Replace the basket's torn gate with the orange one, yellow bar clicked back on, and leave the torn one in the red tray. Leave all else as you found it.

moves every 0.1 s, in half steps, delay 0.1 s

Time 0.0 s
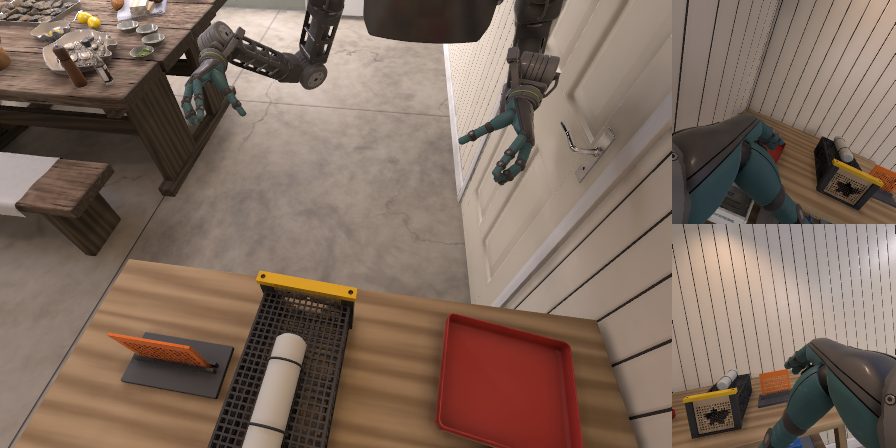C552 R432617419542559432442459429096t515488623i521606624m504606625r487607622e476647526 L570616381422554469469510595096t515512623i521394624m504394625r487393622e636651481

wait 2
Li501500500r500511501
Li502500500m501500500r500542494
Lm502500500r502564467
Lr503552448
Li501500500r503525455
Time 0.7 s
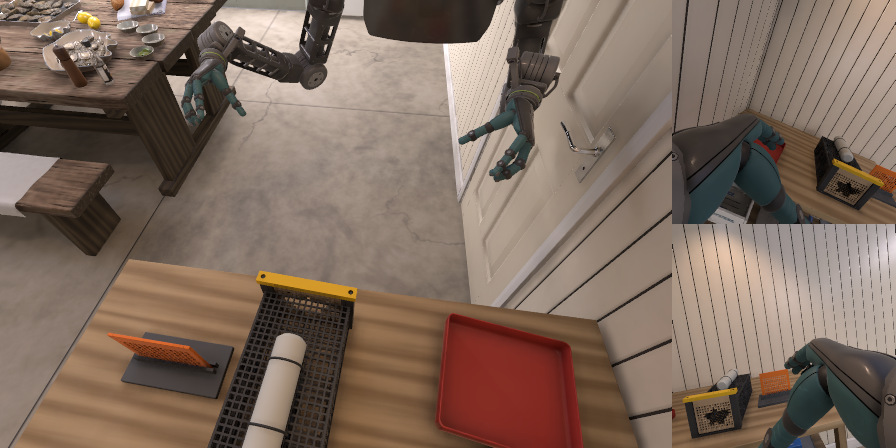C552 R432617419542560432443459429096t515488623i521606624m504606625r487607622e476647526 L570616381422554469469510595096t515512623i523395624m505394625r488449604e636651481

Lr501503475
Lr500500492
Lr500499496
hold
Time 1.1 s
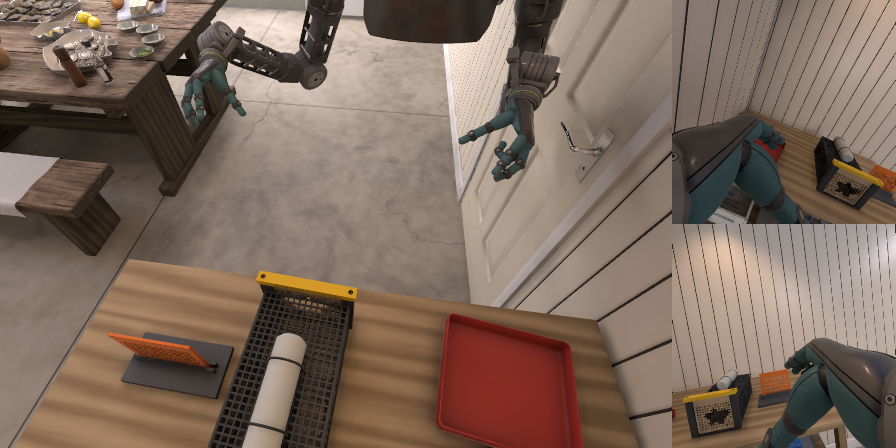C552 R432617419542560432443459429096t515488623i521606624m504606625r487607622e476647526 L570616381422554469469510595096t515512623i524395624m506394625r490460567e636651481

Ri501500500r500489501
Ri502500500m501500500r500458494
Rm502500500r502436467
Rm502500500r503448447
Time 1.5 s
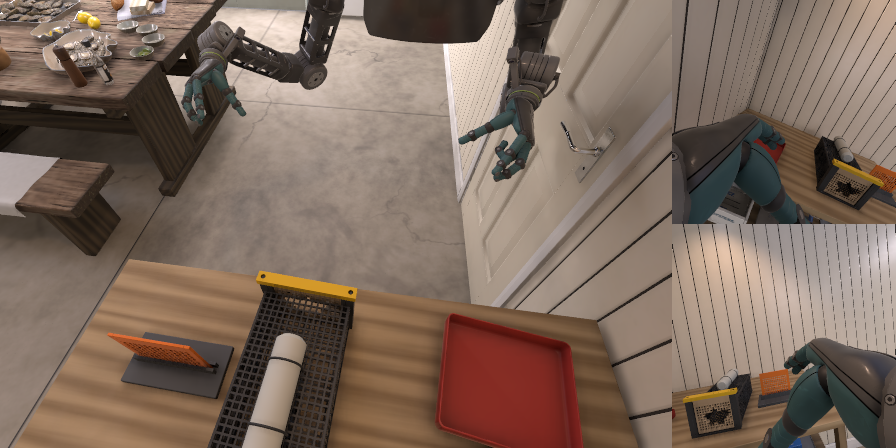C552 R432617419542560432443459429096t515488623i523605624m505606625r488564614e476647526 L570616381422554469469510595096t515512623i524395624m506394625r490459566e636651481

Ri501500500r502476456
Rr501496478
Rr500499493
Rt500501500i500499500m500499500r500501495 Lt500499500i500501500m500501500
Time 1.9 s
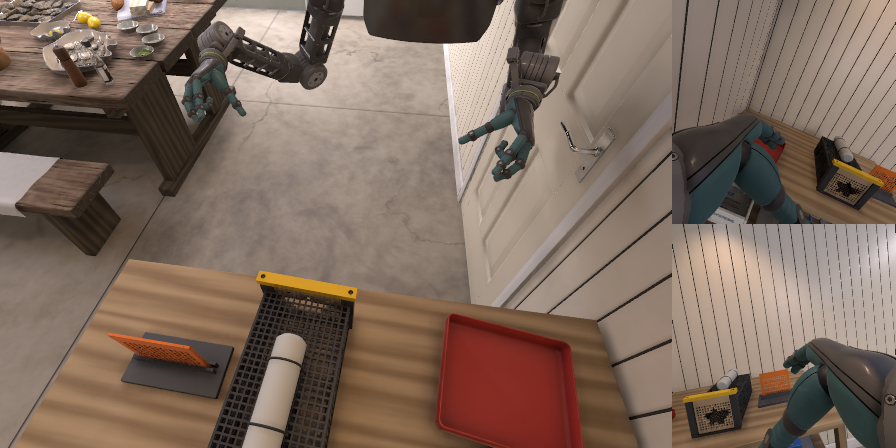C552 R432617419542560432443459429096t515488623i524605624m506606625r490539570e476647526 L570616381422554469469510595096t515512623i524395624m506394625r490459566e636651481

R502502497500498500500t500512501i500485501m500488500r500501496 L493502500501502498500t500488501i500515501m500512500
R508504493500494503500i500485501 L482504501501502496500i500515501
R516506482502488504500t500514501i500487500m500488500 L462506502501506488500t500486501i500513500m500512500
R523508472501482506500t500512500i500489500m500488500 L439510502503510482500t500488500i500511500m500512500e482498450
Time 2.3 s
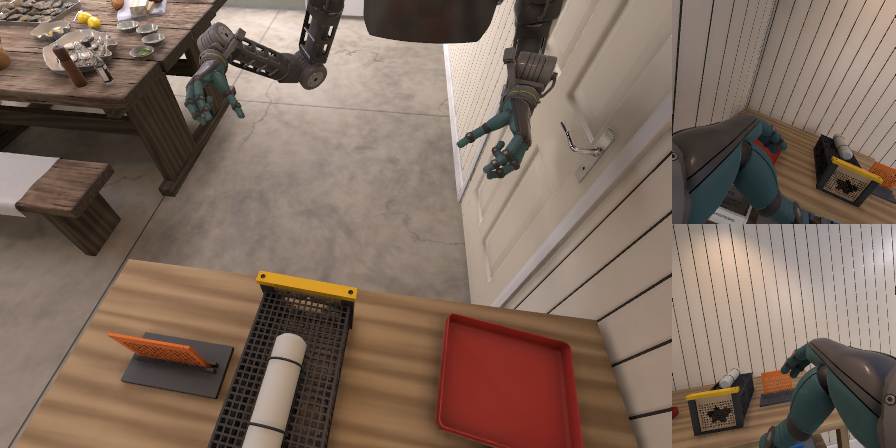C552 R435618417545561435448459425074t515502624i524589625m506593625r490540566e474647525 L564618382424559472473510596074t515498624i524411625m506407625r490459566e635651479

R531512461501476508500t500513500i500488500m500488500 L417512501505512476500t500487500i500512500m500512500e485492422
R540516455503472510500t500513500i500488500m500488500 L404518502506514472500t500487500i500512500m500512500e476488408
R546518452503468510500t500512500i500488500m500488500 L393518503505516469500t500488500i500511500m500512500e471478394
R545518449505466511500t500510500i500488500m500488500 L390520504506518468500t500490500i500505500m501511500e464468390
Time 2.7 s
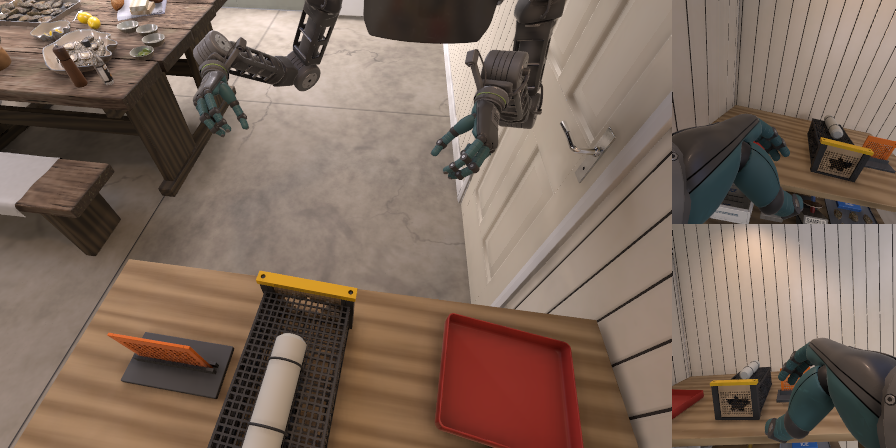C552 R444621408553565446468457416044t515517624i524574625m506577625r490540566e468646520 L544622383435574482485511598044t515483624i524425625m506423625r490459566e630648461

R546518447503466512500t500509500i500488500m500488500 L390520504506518468500t500498500i500504500m501505500e465454382
R545518449502466511500t500509500i500489500m500488500 L390520504508518469500t500498500m500504500e462442380
R547518450503466510500t500510500i500494500m500489500 L390520504508518469500t500497499i500503499m500503499e455428382
R547518450505468511500t500509500i500496500m500494500 L392520502506516468500t501483496i499509498m499509497r500500498e440422396
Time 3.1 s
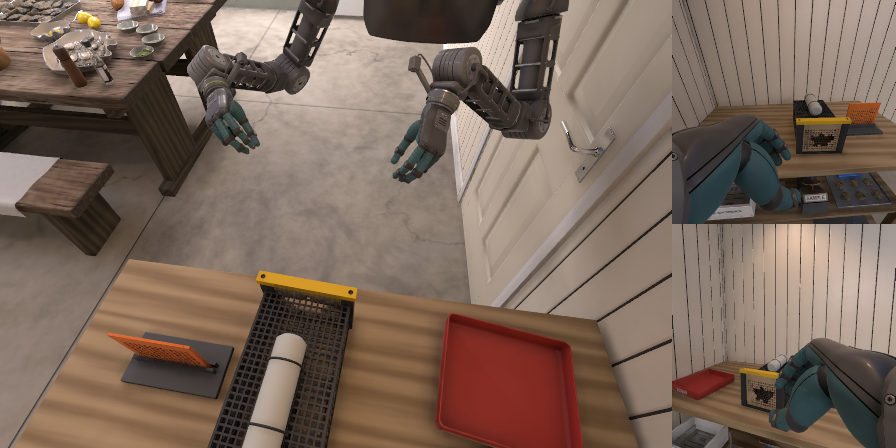C552 R453625399559570460490457410022t515526625i524562626m506565626r490540566e460643511 L524626384451587492498508600037t515480624i524428625m506428625r490459566e621637436

R546518447503468512500t500504500m500496500 L392520502505516469500t500493499i500504500m500504499r500500499e417432427
R548520448502466511500t500499500 L389520506507518470500t501485497i499507499m500507498r500500497e396444456
R547518450503466510500t501507498i499495499m500495498r500500499 L395520507509516472500t499508502i501495501m500495502r500500501e400442467
R547518450505468511500t500502500i500500499m501500500r500500501 L409516505506514475500e419432465
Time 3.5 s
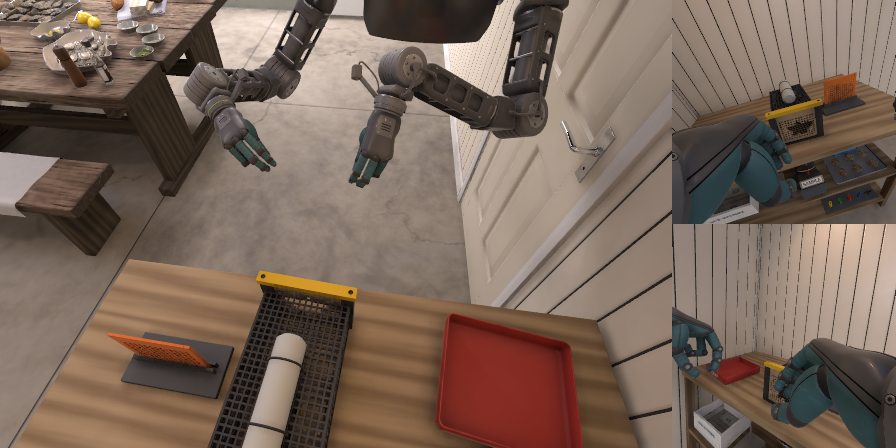C552 R463629389561576476515460410014t515531624i523560625m506560625r490540566e454640498 L502631385471596501511502599018t516467622i523434624m506434623r490459564e602623424

R548518448502468511500i500501500m500501500r500500501 L434512501503510482500m500494502e442436470
R549518447502468511500r500500501 L457508501501508488500t500505501e461454482
R544516453503470510500m500501500 L477506501502504494500e479476492
R538514461503474510500
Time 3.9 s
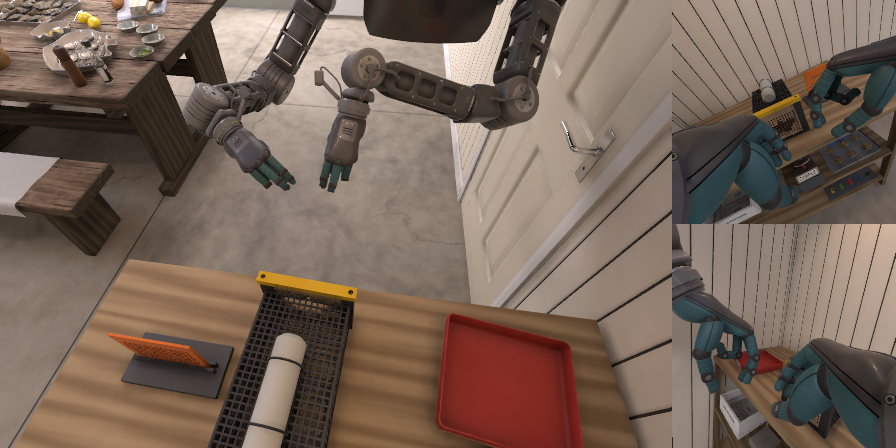C552 R473633378558581494541464416014t515532625i523561625m506561625r490540567e452635483 L492633385481598504516499599035t515478625i524429625m506428625r490459566e593613420

R530512470501480508500
R520508480501488506500
R510504490500494503500
R505502496500498500500 L499500502
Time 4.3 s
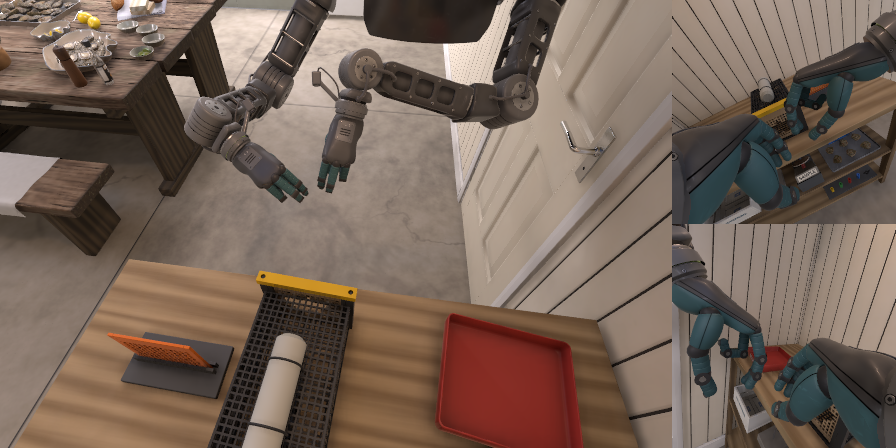C552 R477635374555583499549466420014t515532625i523561625m506561625r490540567e453632475 L492633385481598504516499599035t515478625i524429625m506428625r490459566e593613420

hold
R500500500
hold
B504500500
B514500500
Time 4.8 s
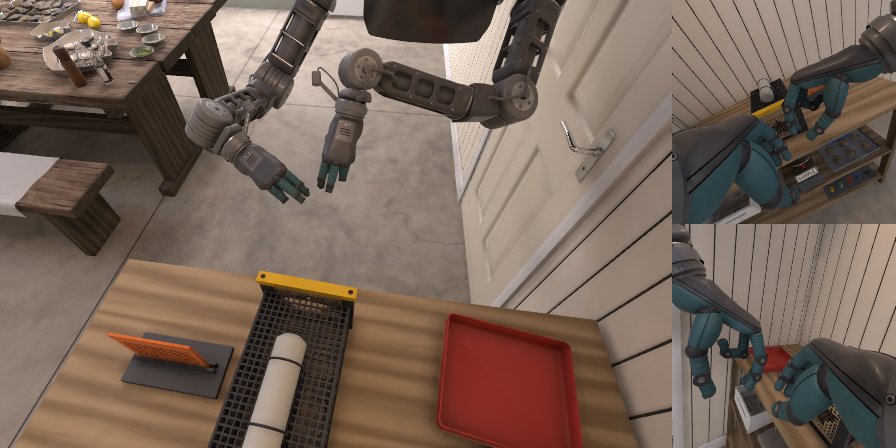C552 R477635374556583499549466420014t515532625i523561625m506561625r490540567e453632475 L492633385481598504516499599035t515478625i524429625m506428625r490459566e593613419

B527500500
B540501500
B551501500
B559501500
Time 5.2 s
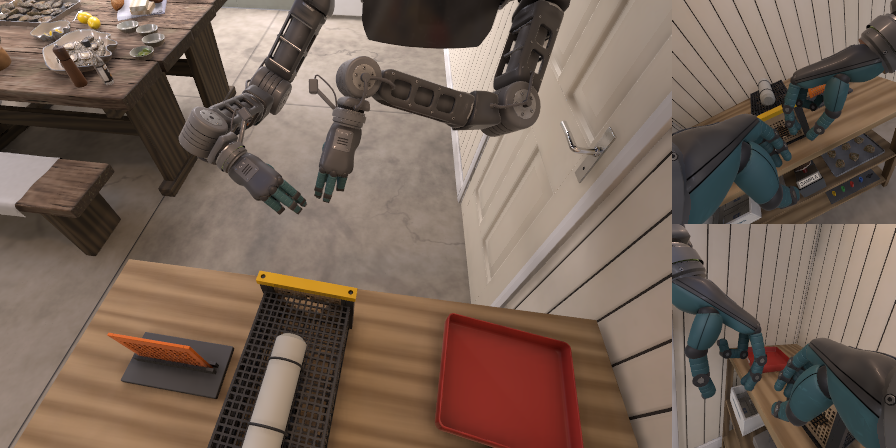C552 R475635362556583499549466420014t515532625i523561625m506561625r490540567e451632460 L490633373481598504516499599035t515478625i524429625m506428625r490459566e590613405

B564501500
B565501500
B563501501
B557501501
